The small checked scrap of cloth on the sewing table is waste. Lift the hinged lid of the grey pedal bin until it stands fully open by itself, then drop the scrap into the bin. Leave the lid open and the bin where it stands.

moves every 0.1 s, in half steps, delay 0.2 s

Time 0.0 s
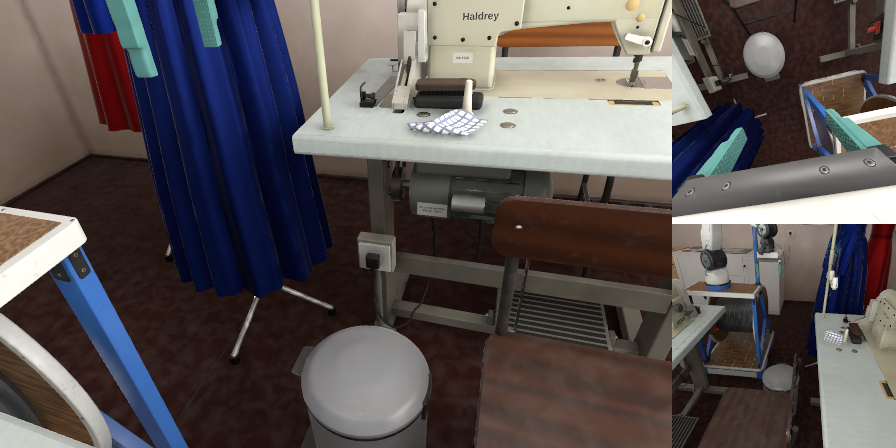C534 R452530377500600500466500406110

hold
R503516503496496499500
R510542505490490497500
R516570509483484495500
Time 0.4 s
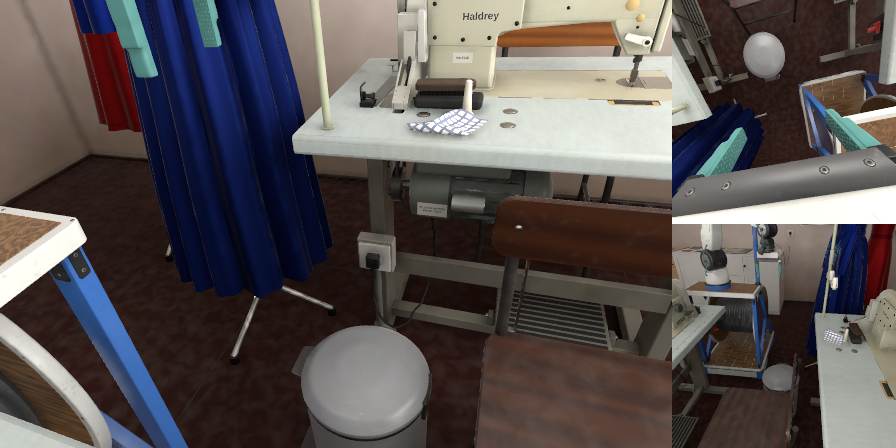C534 R453531377500600499467499406110

R517590511479478495500
R517602513479474495500
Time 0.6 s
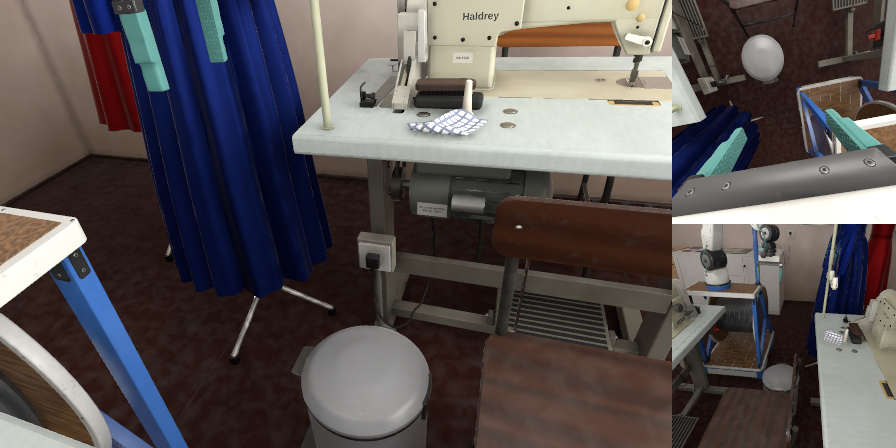C534 R454539378502600493472494404110

R517602513479472495500
R517602513481472494500
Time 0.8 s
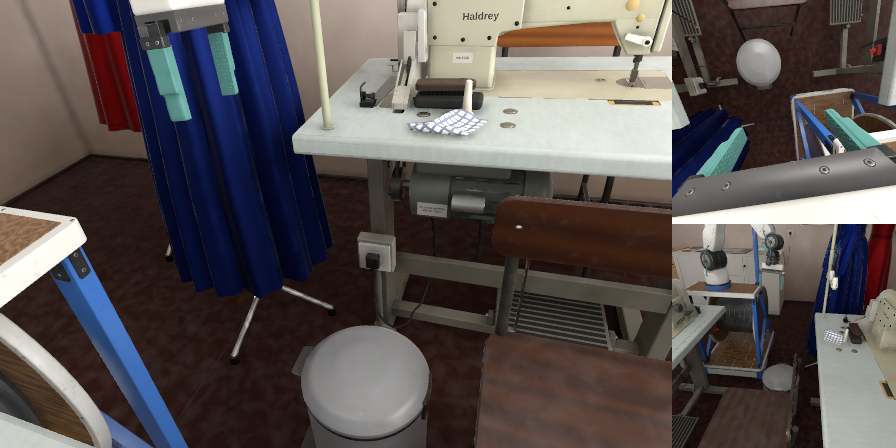C534 R456550379505599485482486403110

R515602512481472494500
R516602509482472496500
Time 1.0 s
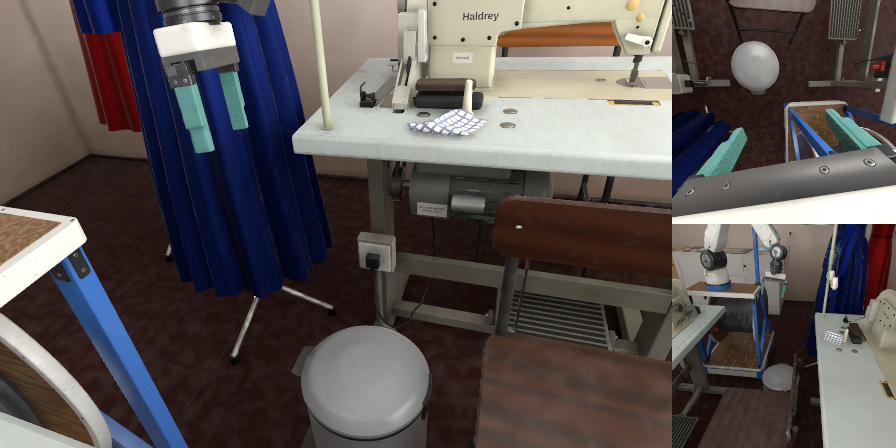C534 R458561381509597478492479403110

R517602511483472495500
R517602511483472495500
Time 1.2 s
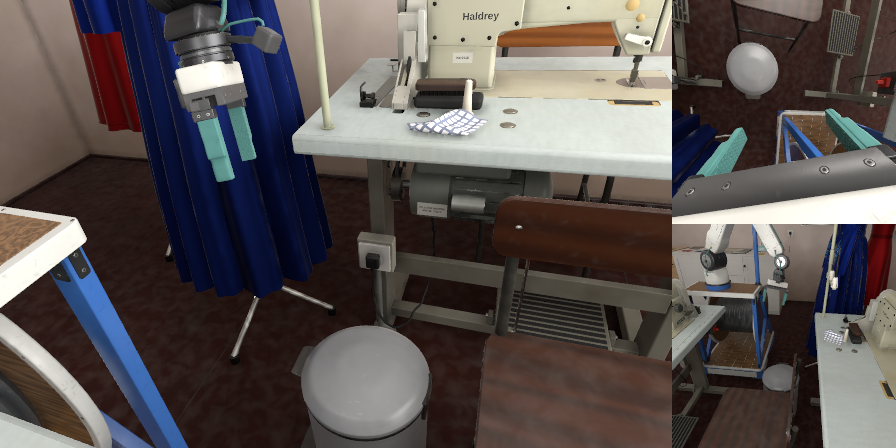C534 R460573382513595472502472404110

R514602510484472497500
R516604509486472496500
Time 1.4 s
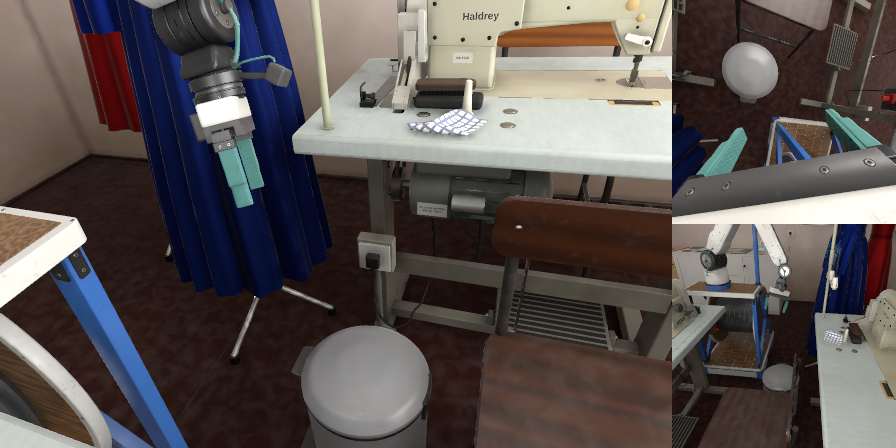C534 R462584383518593468512465407110

R515604507486470496500
R513604508487470498500
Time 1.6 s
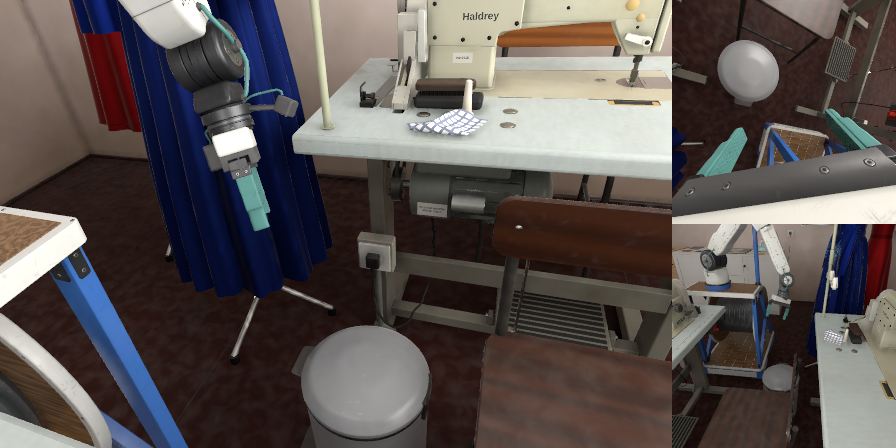C534 R464596384522591464521460411110

R512602511487470498500
R510602509486470496500
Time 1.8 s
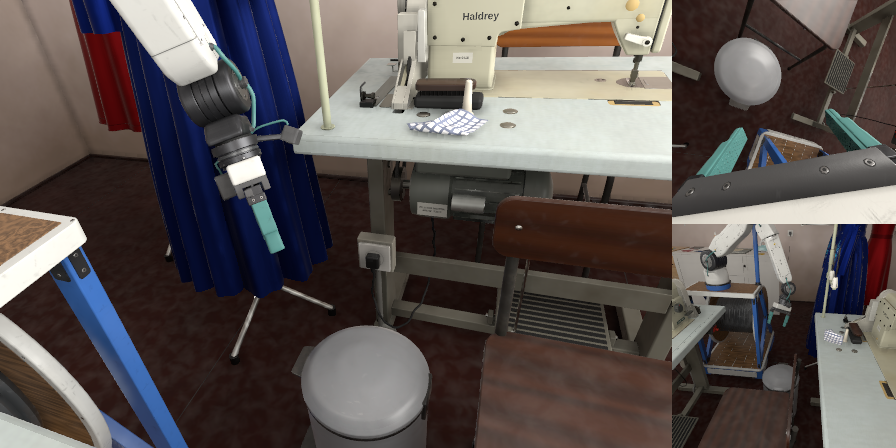C534 R465607385527589462531455416110

R508604510488470496500
R504604511488468496500
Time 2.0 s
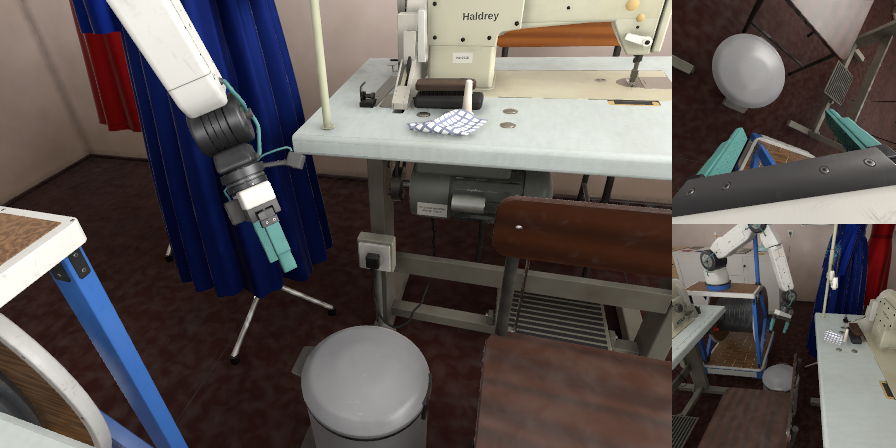C534 R466619386532586460539450423110

R501604515488468496500
R497602516488468496500
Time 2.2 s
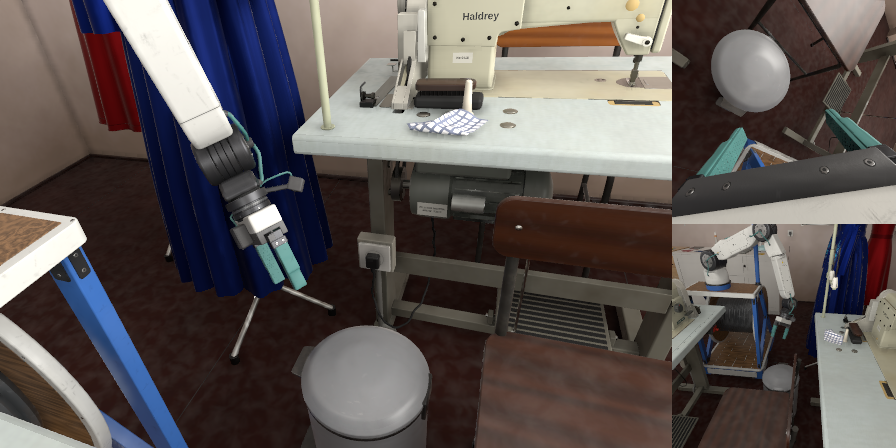C534 R467630387538584460548446431110

R493600517487466494500
R490596520489466493500
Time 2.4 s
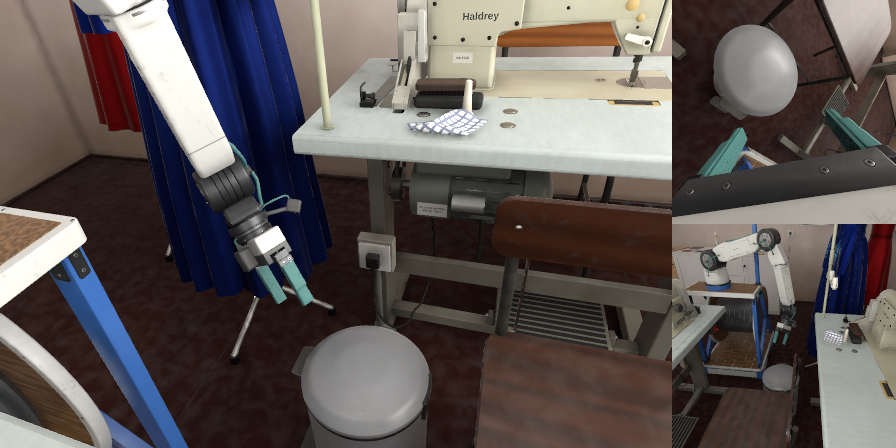C534 R467642389544581461555442440110

R486594522489464493500
R485590522490464491500
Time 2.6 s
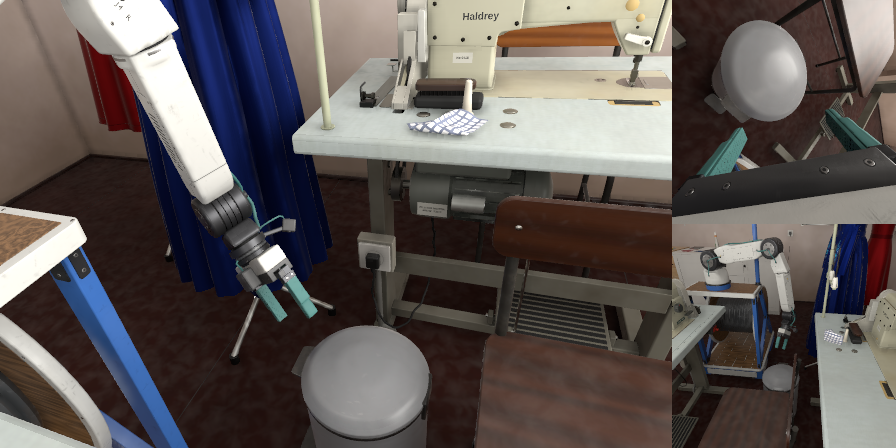C534 R466653391550578463560438450110

R481586524492466490500
R479574520495470491500
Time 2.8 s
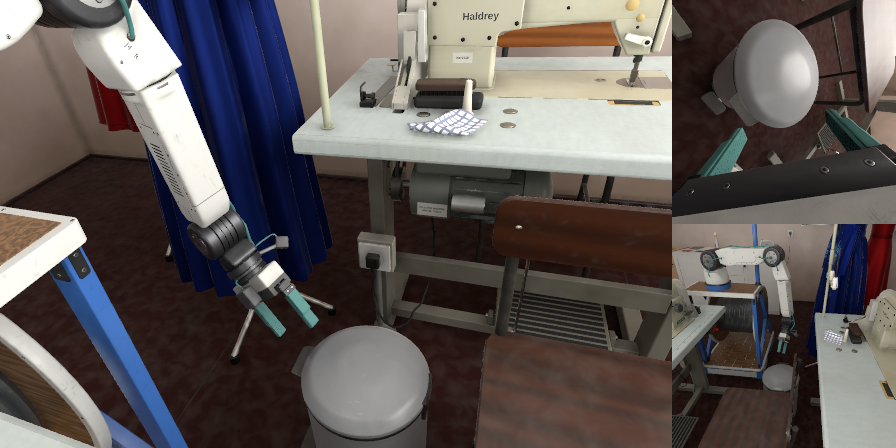C534 R464663393558575468564434461110

R483556517495476493500
R489532510497486497500
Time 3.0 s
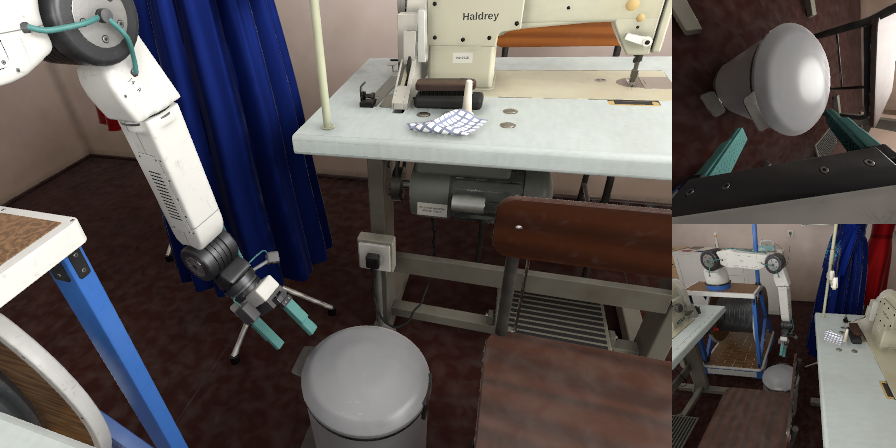C534 R462672396563572473566431471110

R495512504499494498500
hold
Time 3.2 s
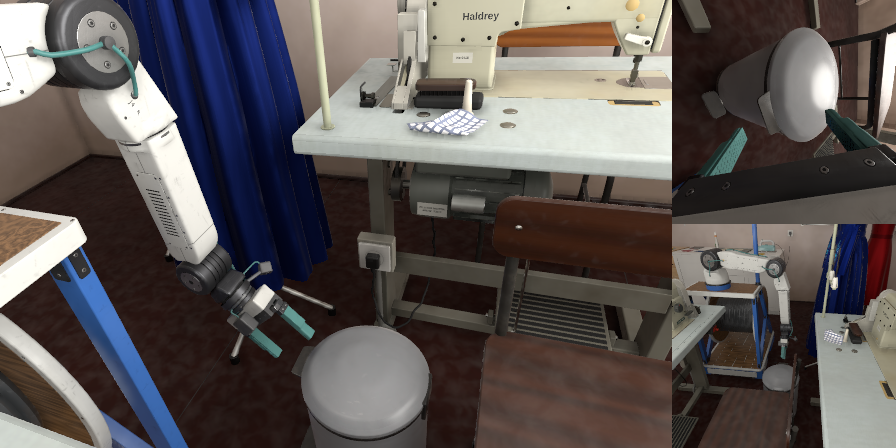C534 R460676397566571475567430476110

hold
R502502499
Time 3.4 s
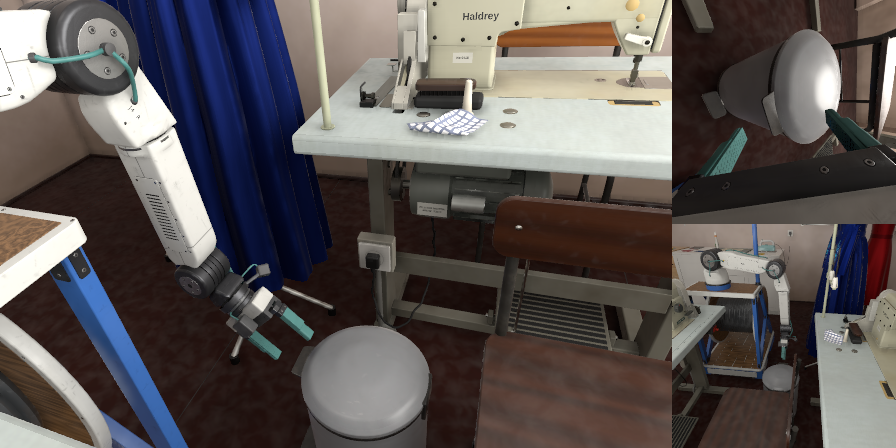C534 R460676397567571476566429476110

R515514495
R528526490
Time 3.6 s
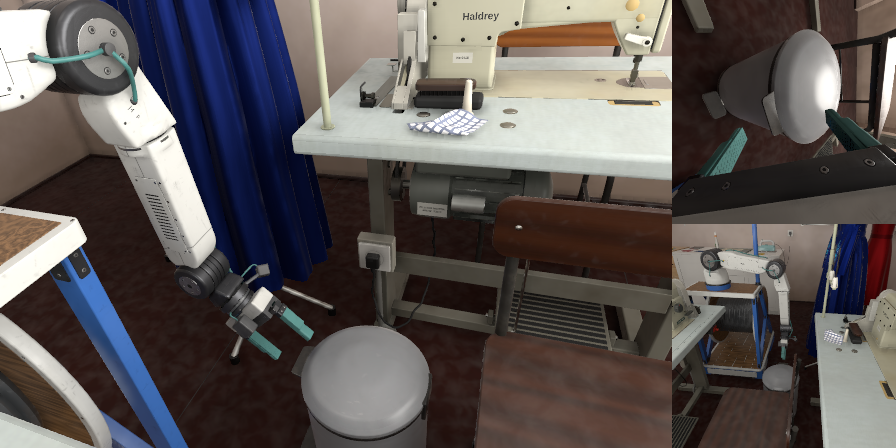C534 R461676397567571476566429476110

R532528489
R533524491
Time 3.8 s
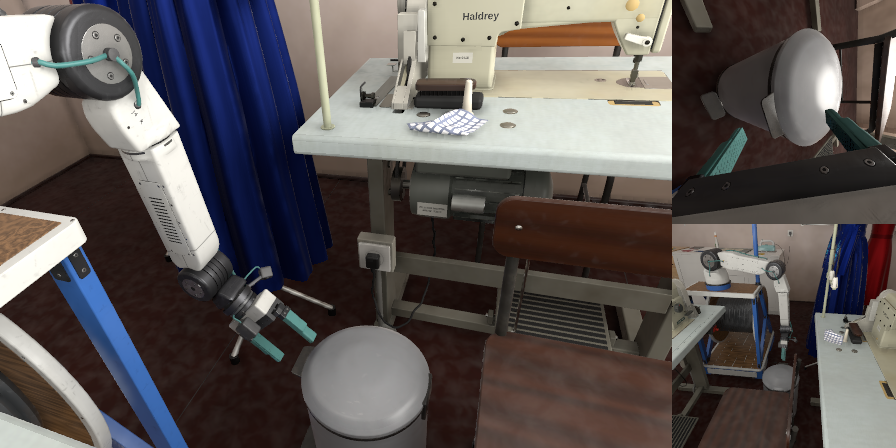C534 R464679396566571476567429476110

R535516490
R532506489
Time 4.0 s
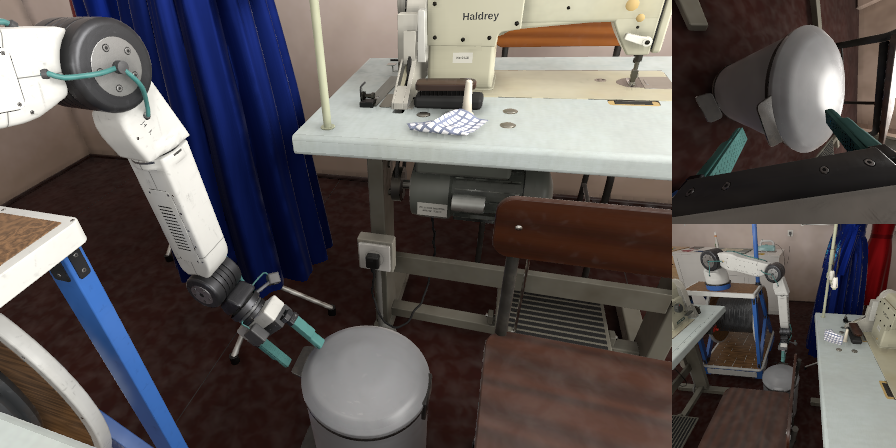C534 R467682395566571476566429476110

R523484492498500501500
R514462497493502505500
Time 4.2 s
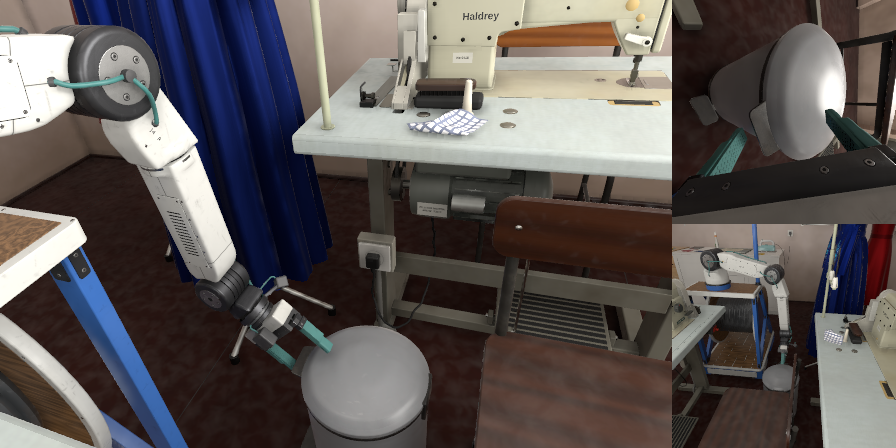C534 R471683394566571476567429476110

R513432500487502511500
R516410497482502515500
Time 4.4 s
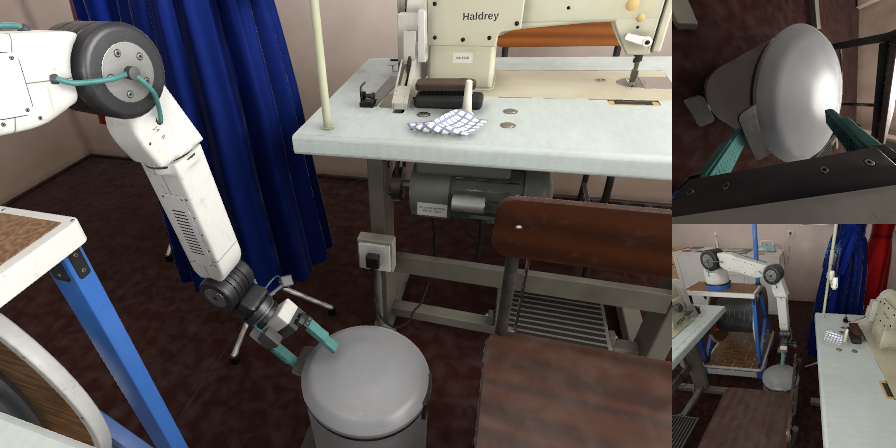C534 R472679393565571474567430477110

R525400493483504519500
R534398488486508522500
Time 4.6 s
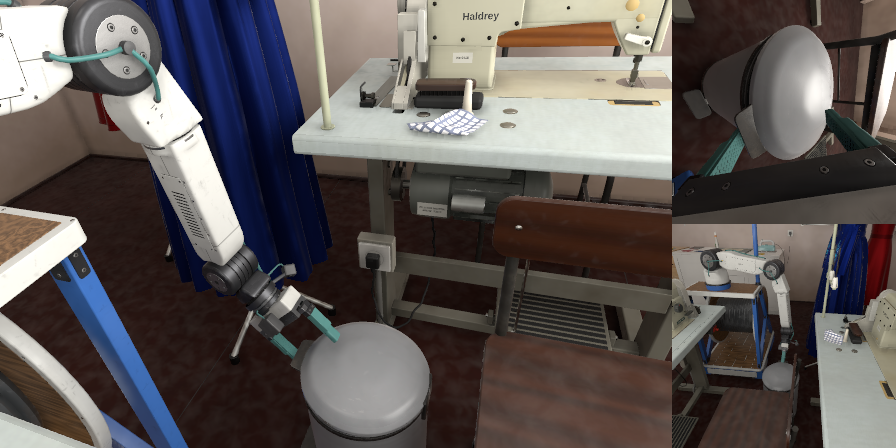C534 R474669393561573469571433481110

R543402483489510523500
R551408478493510524500
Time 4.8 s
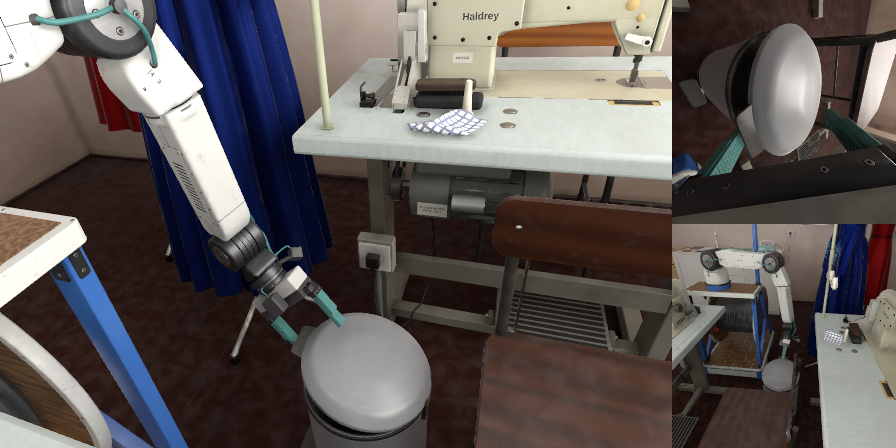C534 R477658392554576464576438483110

R559414475498510524500
R567420472502510523500
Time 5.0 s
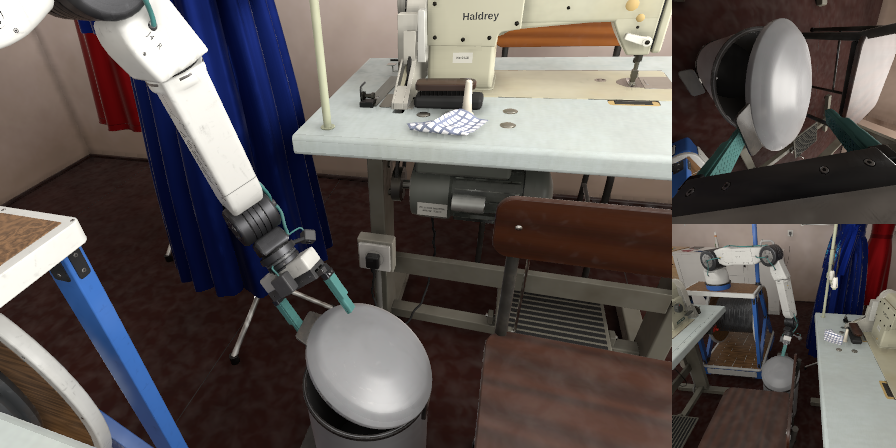C534 R482648390545580460581445481110

R572428470506510523500
R577436466510508522500
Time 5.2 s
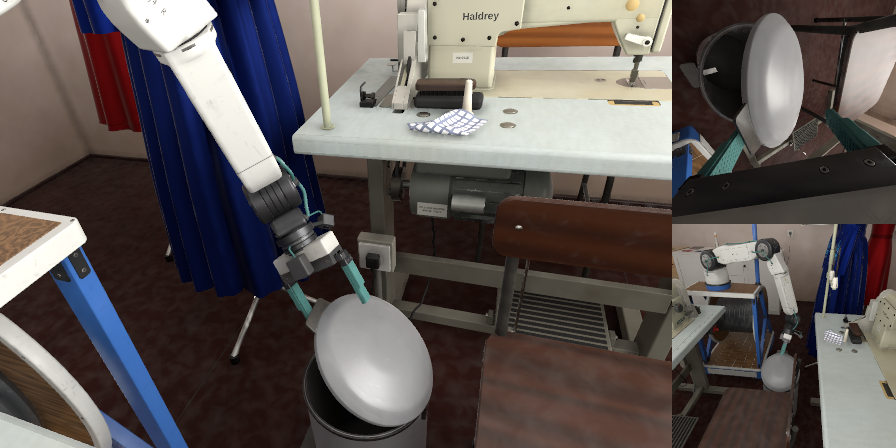C534 R489640387536584459585452478110

R583444464516508520500
R587452465517506517500
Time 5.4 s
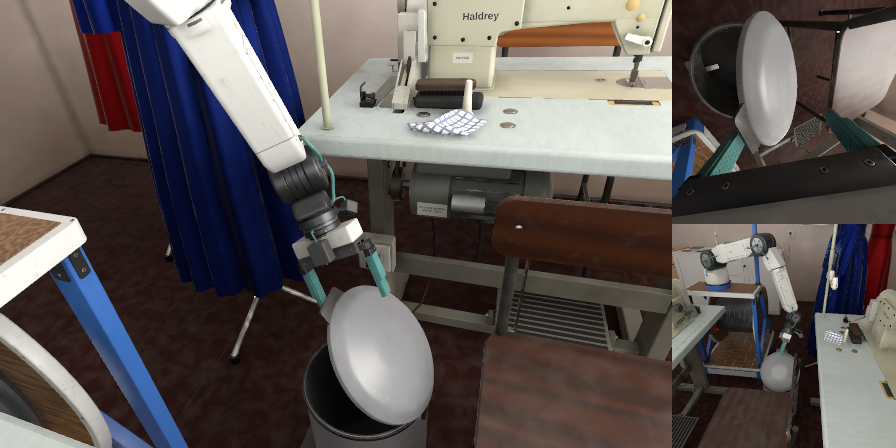C534 R498633383528588461588461474110

R592460466520504514500
R594468467521502512500
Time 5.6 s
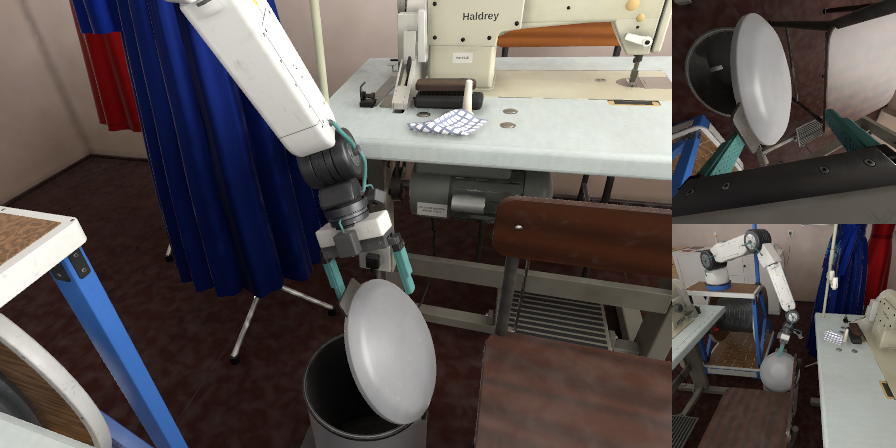C534 R507627379520592467590469469110

R598478465522498509500
R597486468524496507500
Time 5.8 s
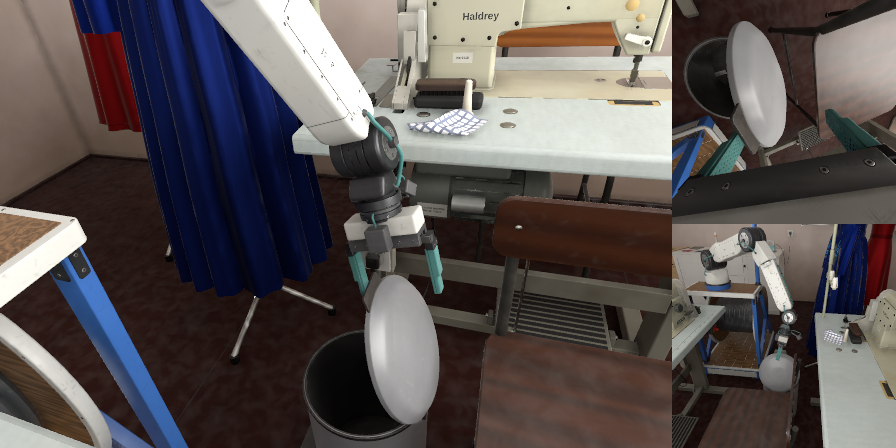C534 R517624375515595474591476466110

R586492472522496503500
R570496477519496500500
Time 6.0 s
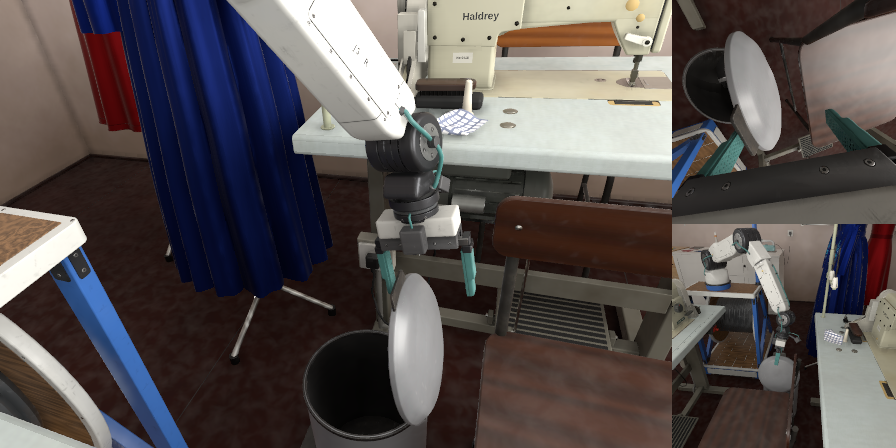C534 R528622372513598483592482465110

R555498483515496499500
R538502489510496499500
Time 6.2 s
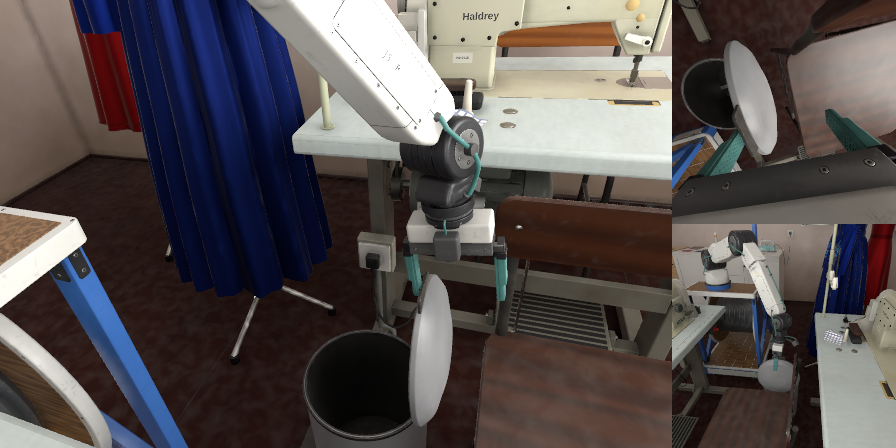C534 R536621369513599491593485465110

R520502495
hold
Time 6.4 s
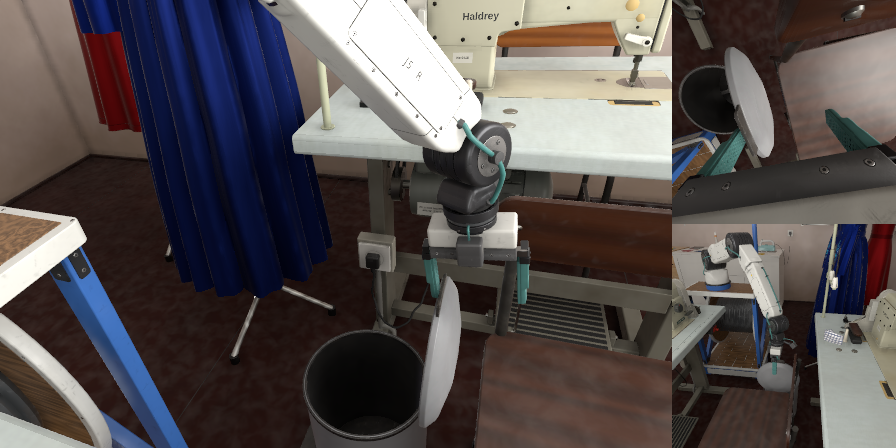C534 R541622368513599495593486466110

hold
R495474504504502501500
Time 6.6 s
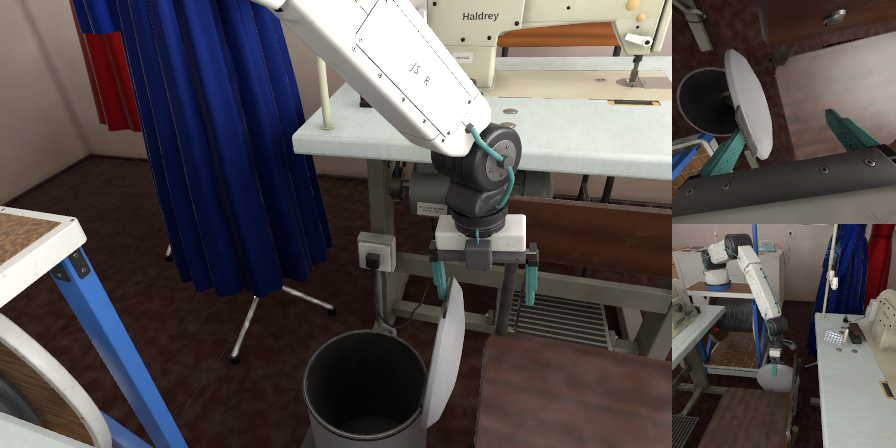C534 R541622368513599495593486466110

R493446509509504501500
R489420517513506502500
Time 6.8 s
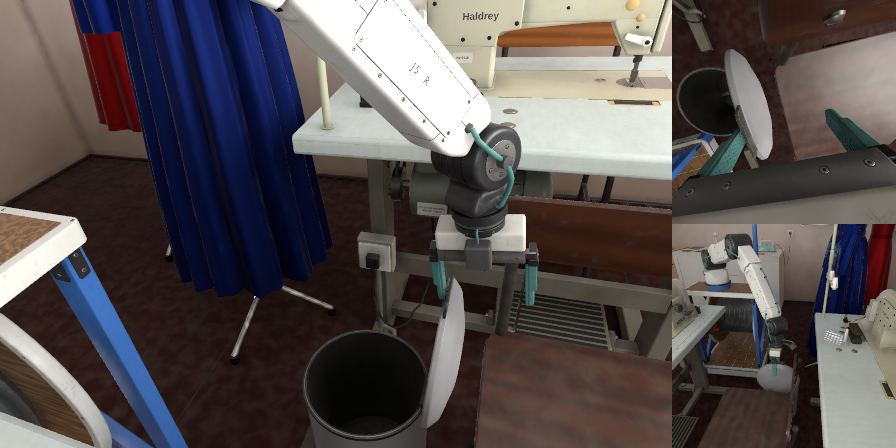C534 R541620368513599496593487466110

R484412527515506501489
R484404538516504498500
